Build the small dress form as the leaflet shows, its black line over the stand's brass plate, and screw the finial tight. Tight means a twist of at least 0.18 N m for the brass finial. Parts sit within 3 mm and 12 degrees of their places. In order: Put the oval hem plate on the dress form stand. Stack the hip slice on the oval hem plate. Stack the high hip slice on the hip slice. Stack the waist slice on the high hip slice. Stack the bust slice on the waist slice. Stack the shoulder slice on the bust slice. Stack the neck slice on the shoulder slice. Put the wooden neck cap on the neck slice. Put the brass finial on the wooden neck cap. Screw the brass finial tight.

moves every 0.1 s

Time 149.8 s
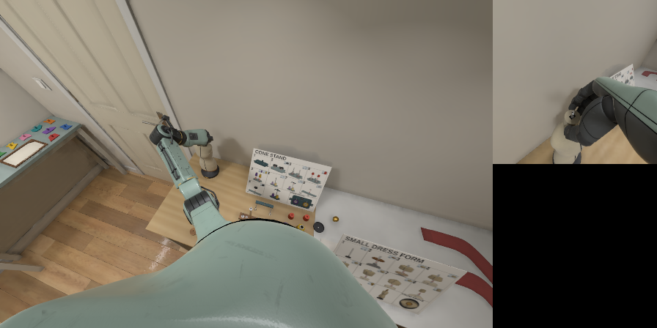C553 R439664416490587548597498524033t519529648i531581650m508581650r486551567e464633308 E512554

Rt500493500i500509500m500508500r500499503
Rt500492501m500508500r500498507
Rt500496500i500505500m500505500r500498509
Rr500498508
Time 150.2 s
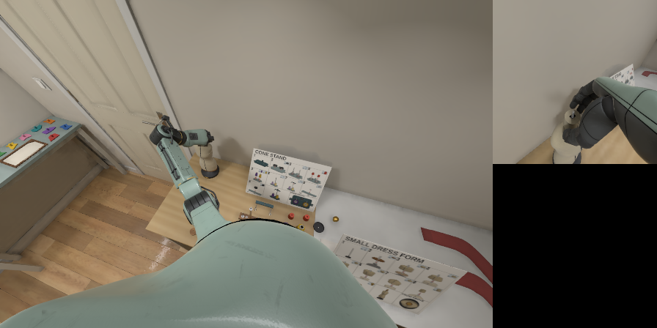C553 R439664416490587548597498524047t519522649i531589650m508589650r486550572e464633308 E512554

Rt500502500r500499505
R500498500r500500503
R501491496
R502483491r500500501
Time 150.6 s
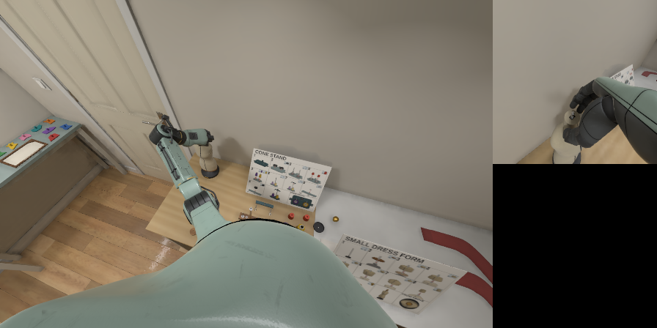C553 R439663416490587548597498524046t519524649i531589650m508589650r486549579e464634308 E512554

R503478487
R503476486
R502485491
hold
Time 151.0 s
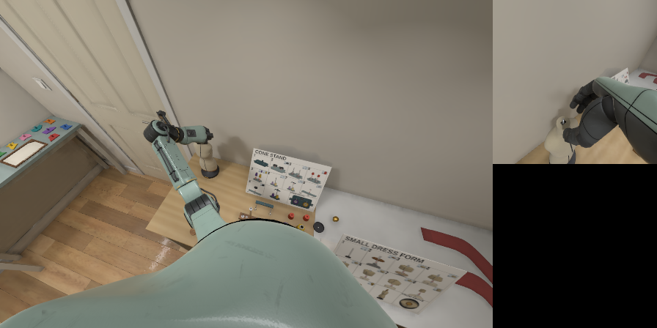C553 R441654411490587548597498524046t519524649i531589650m508589650r486548580e465635306 E512554

hold
hold
hold
R500499499
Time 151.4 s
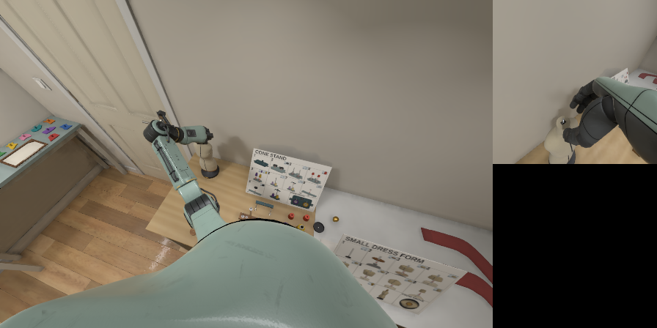C553 R441654411490587548597498524046t519524649i531589650m508589650r486548580e465635306 E512554

R500499499
R499499499
hold
hold
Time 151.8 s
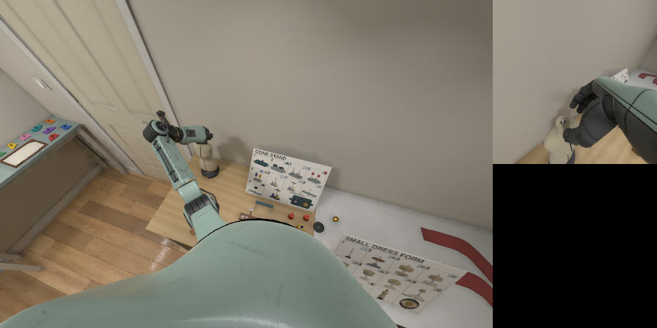C553 R440654410490587548597498524046t519524649i531589650m508589650r486548580e464635306 E512554

hold
Rt500499500i499501500m500499500
Rt500491502i498510502m499489496
Rt500478502i495522502m499470475
Rt500471500i491530499m499468456
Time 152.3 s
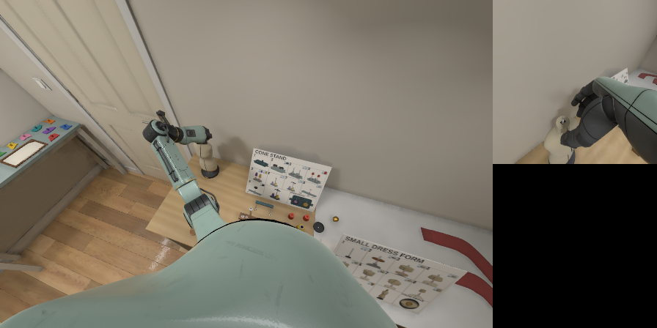C553 R440654410490587548597498524058t519509651i528605652m507567635r486548580e464635306 E512554

Rt501474497i493524497m500477450
Rt500483496i494514496m501492470
Rt500492498
Ri498502499m501500493
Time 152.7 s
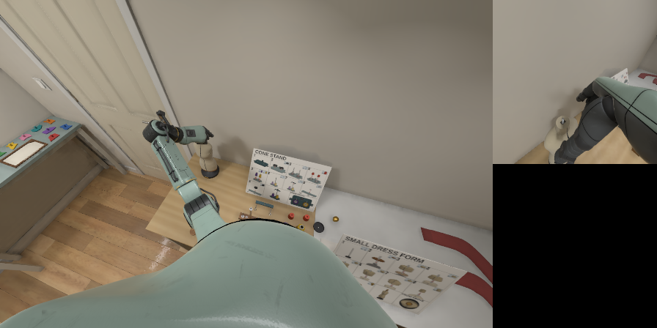C553 R440654410490587548597498524080t519487647i520621650m508553595r486548580e464635306 E512554

Rt500499500
Rm500500496
R500500499t500501500i499501500
R499508490499497500500t500502501
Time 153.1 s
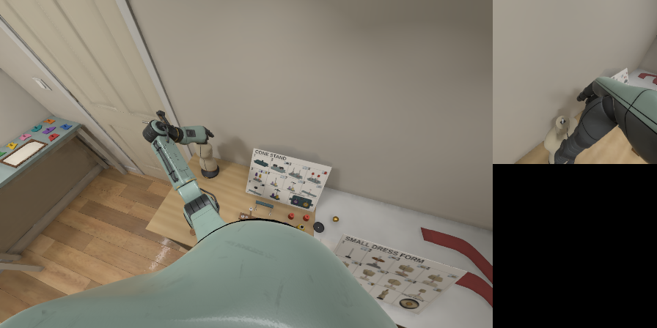C553 R440654410490587548597498525081t519488648i519623649m508553590r486548580e464635306 E512554

R498519478496493499500t500501500i500499500
R497526468495490498500t500503501i500497501
R496529464495489498500t500501501i500496501
R495531463494489498500t500504501i500496501
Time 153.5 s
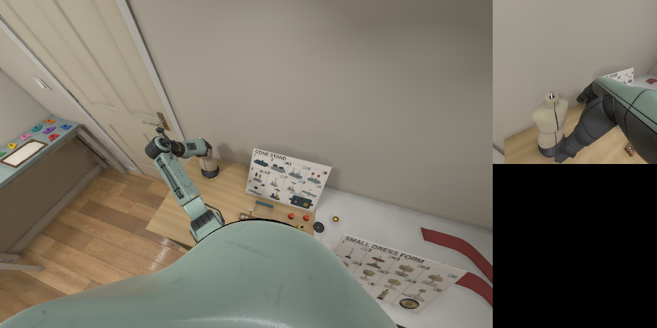C553 R438666395486591539592498539076t520490648i519619650m508553590r486548580e469644296 E512554

R495531463493489498500t500504500i500496500
R495532463494488498500t500506500i500496500
R495532463494488497500t500505500i500496500
R496531463494488497500t500505500i500496500
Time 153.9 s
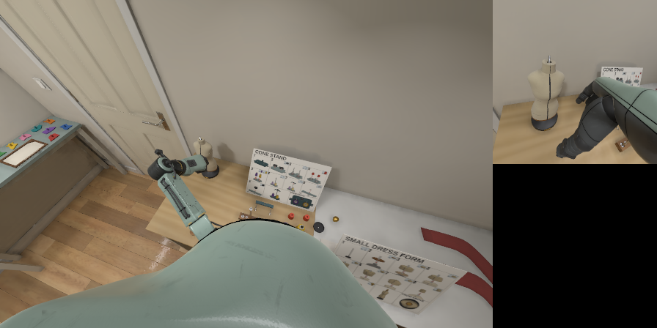C553 R436680378484595528583498555067t520497649i519614650m508553590r486548580e476652282 E512554

R495531463494488497500t500502500i500498500
R496532463495489496500t500506501i500495501m500500498r500500498
R495532462495489496500t500502500i500499500m500499500r500500501
R495531462495488497500t500504500i500497500r500500501
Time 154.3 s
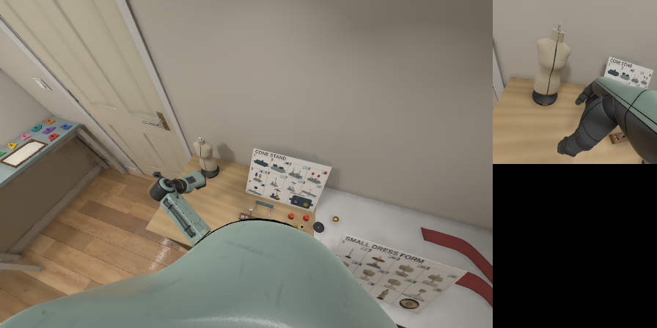C553 R434694361485597518572498569060t520501649i520610651m508552589r486548579e484658270 E512554

R495531462495488496500i500498499m500500501r500500501
R495530462495488496500t500503500
R495529461495488496500t500504500i500497500
R495528460496487496500i500495500
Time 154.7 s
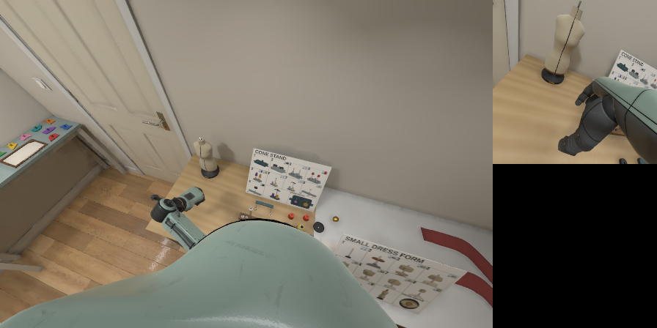C553 R432708343490599509558499582055t520505649i520607650m508552590r486548580e491660261 E512554

R495527459496487496500t500504500i500495500
R495527459496488495500t500504500i500496500
R495528460496488495500t500504500i500495496
R495531463496488496500t500505497i500495494
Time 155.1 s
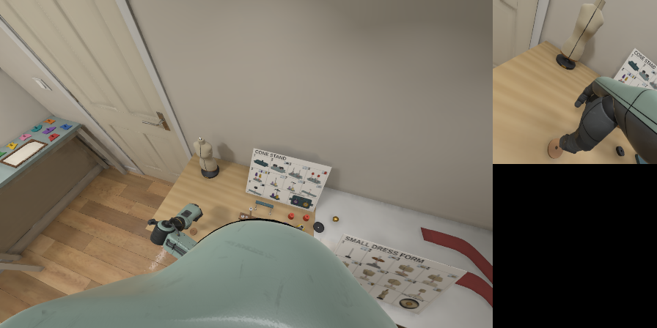C553 R430720325496600503541499591047t520510649i520599648m508552590r486548580e498662254 E512554

R496533468497490497500t500504496i500495491
R498533477498493497500t500506490i501496490
R498531487499496499500t501508486i501496492
R499521494499498500500t501507487i501496492
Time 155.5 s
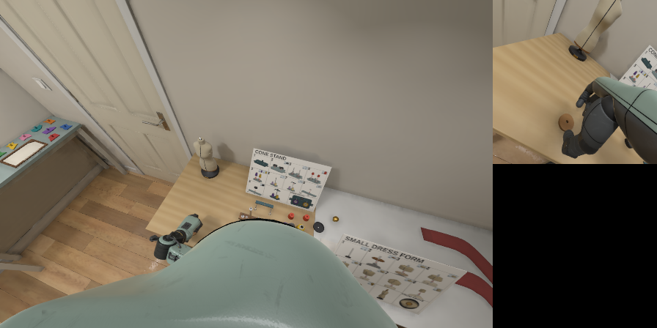C553 R429734316500600500533500595034t521519636i521593636m508552590r486548580e501662252 E512554

Rt501505490i501496493
Rt499501500i500498499m500500499
Rt500499500i500500499m500500499
Rt500500501i500499500m501500500
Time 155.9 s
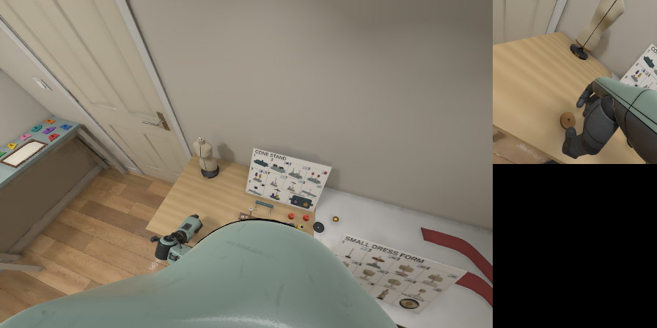C553 R429735316500600500532500595031t521521632i521590633m508553589r486548580e501662252 E512554

R500500500t501503499i501496498m500500499r500500498
Rt500506499i501494498m500500496r500500496
R500501501t500501498i500501500m500500501r500500501
Rt501499497i500503499m500500502r500500502
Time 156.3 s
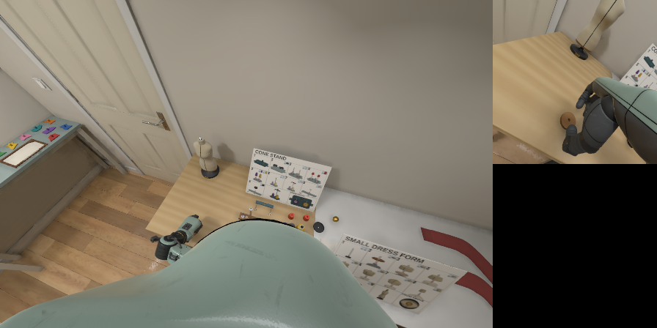C553 R429735316500600500532500595026t521525631i522587631m508552588r486548578e501662252 E512554

Rt501497498
hold
hold
R499507500
R499514499
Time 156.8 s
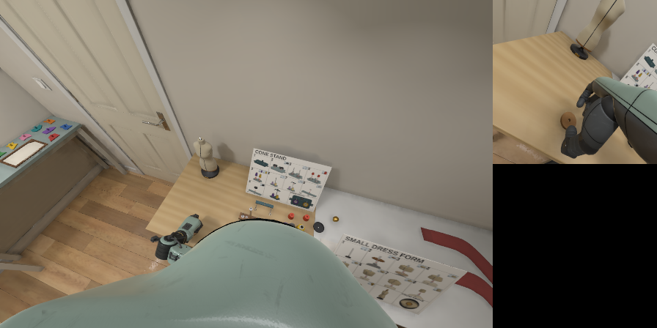C553 R429736316500600500532500595029t522522629i522590630m508553590r486548580e501662252 E512554

R500514499
R500511500
R500509500
R500507500
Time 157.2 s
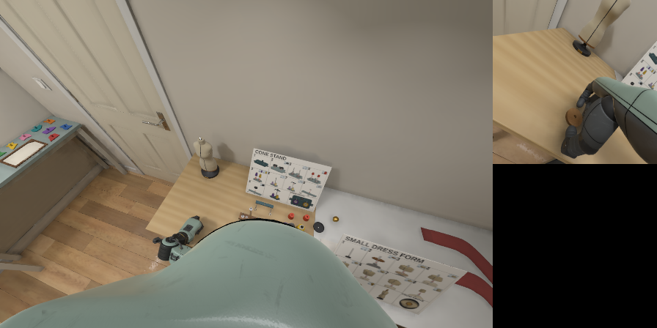C553 R429742316500600500532500595030t522522629i522590630m508553590r486548580e499662252 E512554

R500504500
hold
Rt500502500i500499501
Rt500505500i500496501
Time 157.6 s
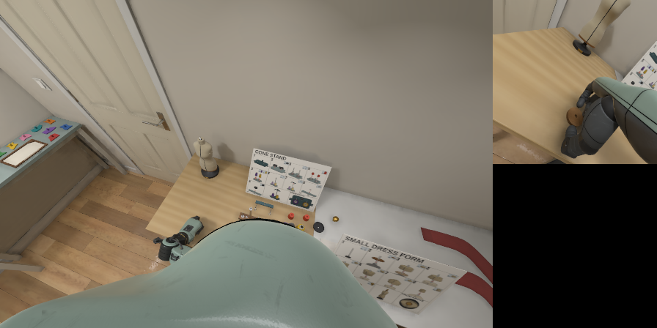C553 R429742316500600500532500595028t522523629i522589630m508553590r486548580e499662253 E512554

hold
Rt500504500i500495501
Rt500504500i500495501
hold
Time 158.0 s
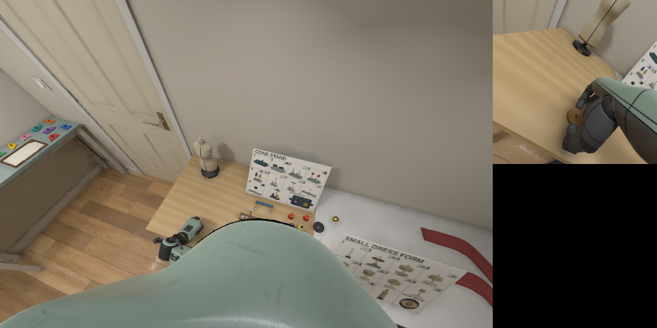C553 R429742317500600500532500595020t522528629i523584630m508553590r486548580e499662253 E512554

Ri501495500
Rt500499499i500499499
Rt500501499i500497499m500500498r500500498
Rt501504498i501496498m500499496r500500496
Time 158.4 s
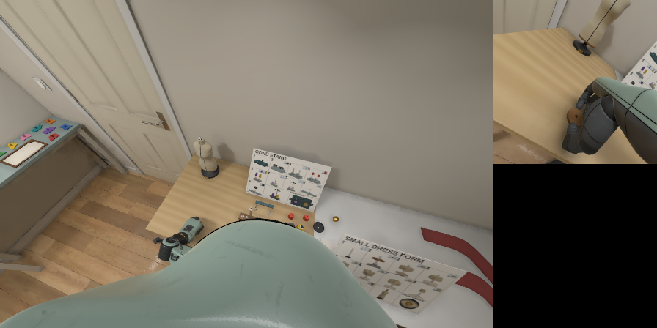C553 R429742316500600500532500595020t522528629i523582630m508553589r486548579e499662252 E512554

hold
R501498500t501505499i501494499m500500496r500500496
R500494500m500500496r500500497
R500490500t500505499m500500496r500500497
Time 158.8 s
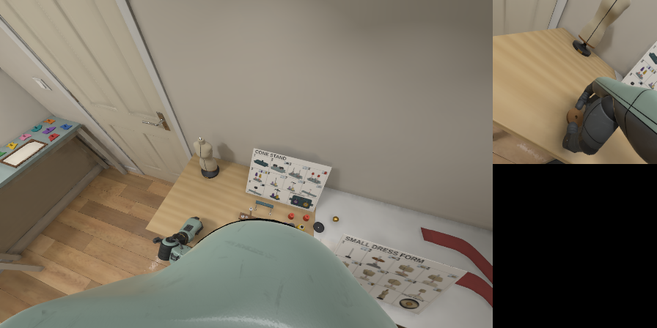C553 R429741316500600500532500595018t523529629i523580630m508552583r486549574e500662252 E512554

R500487500t500506498i500495499m500500496r500501497
R500484500t500507498m500500496r500501497
R500483500
R500489500m500500497r500501497
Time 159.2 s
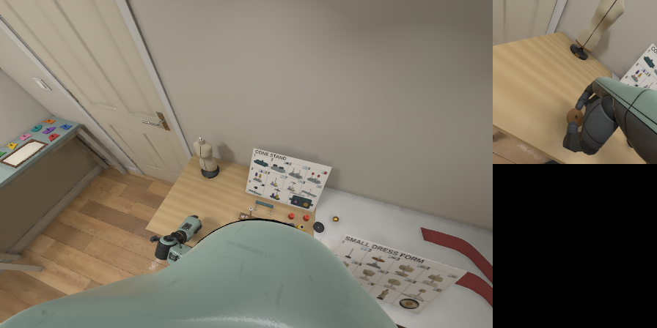C553 R429734316499600500532500595017t522530629i523581630m508552579r486550571e501662252 E512554

hold
Rm500501498r500501497
hold
R500497501
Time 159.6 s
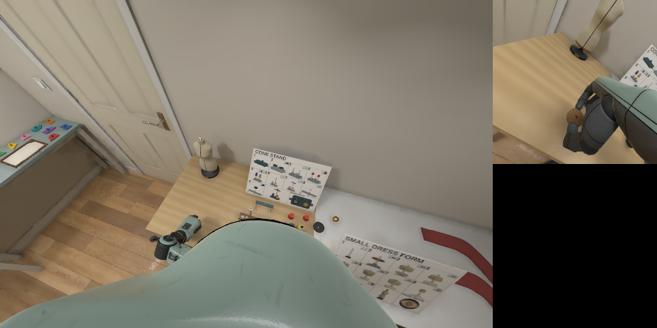C553 R429734316500600500532500595018t522530629i523581630m508553577r486551568e501662252 E512554

R501483505m500501499r500501500
R501467511
R502461521499501500500
R504462531
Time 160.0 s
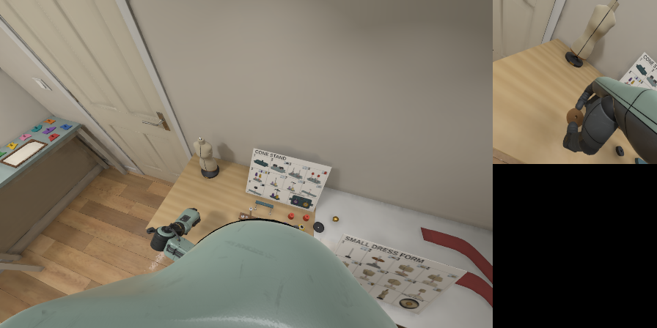C553 R430720323499600499533501594018t522530629i523581630m508554576r486552568e500662252 E512554

R504465538499501501500
R504468541
R504469543499501500500
R505470543499501500500
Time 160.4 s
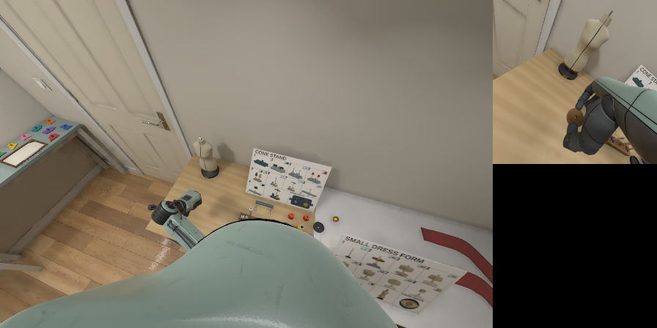C553 R432705341498600497534504594018t522530629i523581630m508554576r486552568e494661258 E512554

R504469543
R504468542500500501500
R504467541
R504466541500501501500
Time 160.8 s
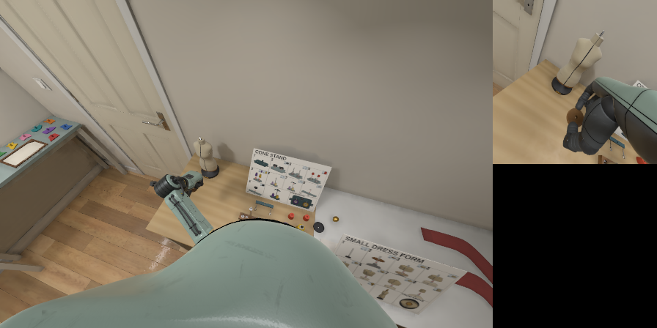C553 R433691360496600496534505594018t522530629i523581630m508554576r486552568e486658270 E512554

R504465540
R504465539499500500500
R504466540
R505467541500500500500
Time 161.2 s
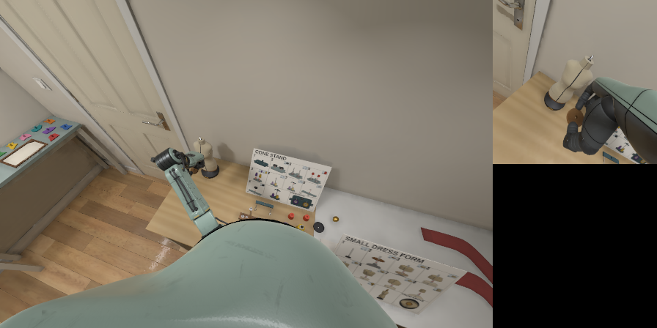C553 R435676378496600494534507594018t522530629i523581630m508554576r486552568e478652285 E512554

R505468542500500501500
R505469543
R505470544499500501500
R505472544
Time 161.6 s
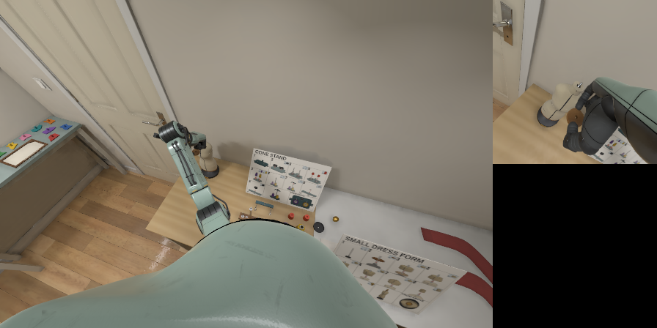C553 R437663397495600492534509593018t522530629i523581630m508554576r486552568e473642302 E512554

R505475545500500501500
R505480544500500501500
R505489538500500501500
R503499530500500501500
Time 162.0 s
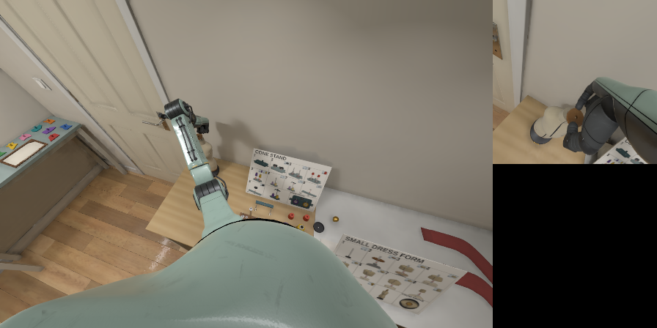C553 R439656415494599490534511593018t522530629i523581630m508554576r486552568e471629317 E512554

R501503516
hold
hold
R500500499
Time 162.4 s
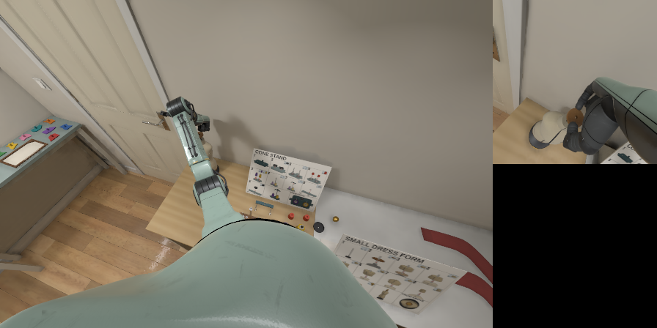C553 R439656418493599491534511593018t522530629i523581630m508554576r486552568e471626320 E512554

hold
R500503500
R499505500500500501500
R499505499
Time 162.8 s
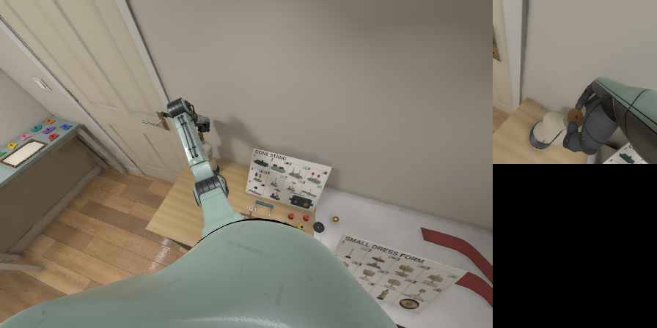C553 R439657418493599491534511593018t522530629i523581630m508554576r486552568e472627320 E512554

R500504499
R501504500
R501504500
R500504500
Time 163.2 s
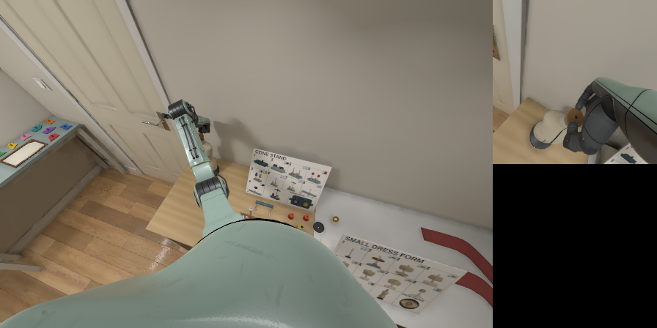C553 R439659418492599491534511593018t522530629i523581630m508554576r486552568e472627319 E512554

R500504500
R500503500t502506497
hold
hold
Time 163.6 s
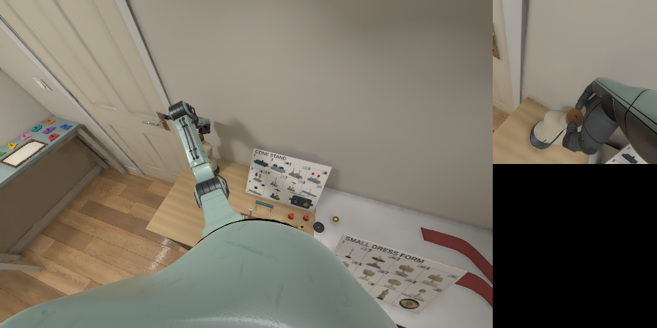C553 R439660418492599491534511593018t523530629i523581630m508554576r486552568e472628319 E512554

hold
R500504500499500500500
R500508499
R500508500
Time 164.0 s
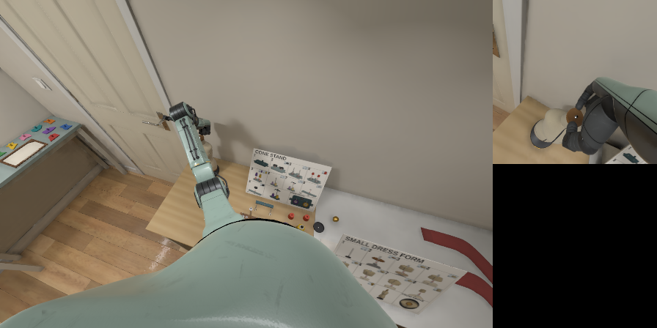C553 R439663417493599490534512593018t523530629i523581630m508554576r486552568e472628319 E512554

R500506500t500505498i501496499
Rt500502500i500499500
Rt500499500i500501500
hold
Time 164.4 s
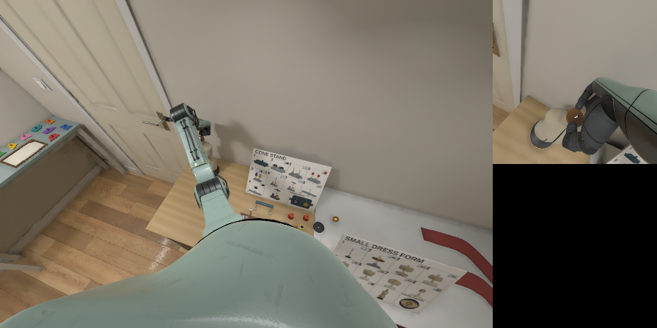C553 R439664417492599490534512593019t523530629i523582630m508554576r486552568e472628319 E512554

Rt500499500i500501500
Rt500498500i500501500
Rt500496501i499503500
Rt499494500i499506500m500499504r500499503
R500500500t499497500i499505500m500500507r500497507
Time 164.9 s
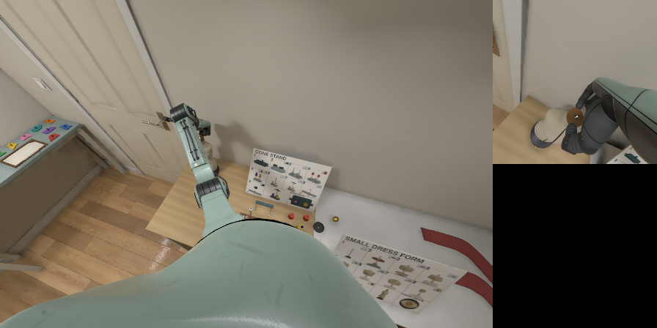C553 R439664417493599490534512593025t523525630i522585630m508554577r486551568e472628319 E512554

Rt499499499m500500507r500497508
R500499500m500500507r500498508
R501490501m500499506
R502480502m500499505r500500503
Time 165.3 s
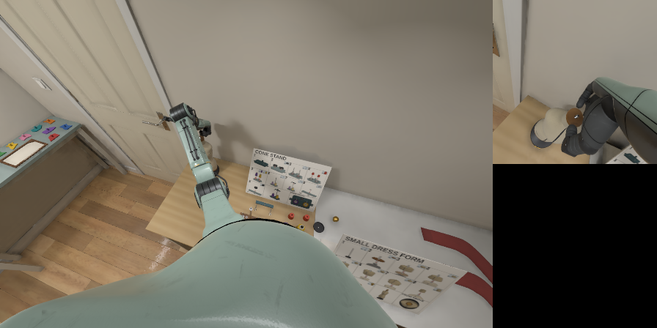C553 R439663417493599490534512593027t522524629i522588630m508553585r486548577e472628319 E512554

R502473502m500500503
R502473502m500500502r500500501
R502482502
R501494501
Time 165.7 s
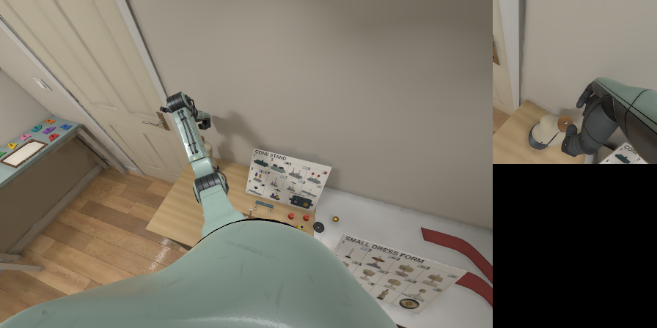C553 R440652419492599491534511593027t522524629i522588630m508552589r486548579e471624322 E512554

hold
hold
Rt500500501i500501502m500500501
Rt500495509i500509511m499501513
Rt500482518i503522519m498511537
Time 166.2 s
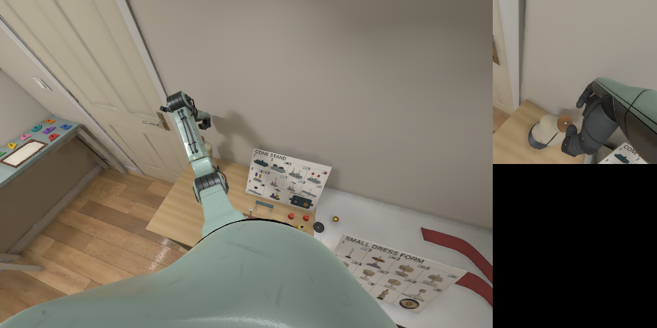C553 R440652419493599490534512593029t522523631i522591634m508552593r486548579e471624322 E512554

Rt499470518i503531516m499545555
Rt500470510i506523507m501569545
Rt498481502i507509501m502561522
Rt498492499i506504499m502530502
